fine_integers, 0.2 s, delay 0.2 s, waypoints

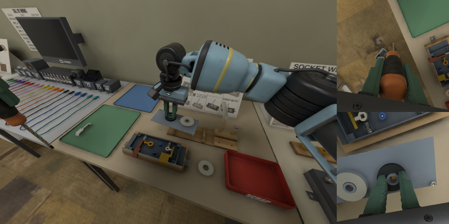R 558 -31 125, 0 0 -100, 46 89 0, 19. L 405 299 305, 1 0 -100, 50 -86 1, 29. Base. Camera 223 -4 422, 76 -4 -65, -5 -100 0
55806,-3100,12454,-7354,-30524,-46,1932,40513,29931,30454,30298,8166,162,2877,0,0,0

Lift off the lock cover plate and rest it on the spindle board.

58017,-9689,8187,-9178,-30040,21,44,40491,29920,30486,30301,8167,162,0,-38,41,1
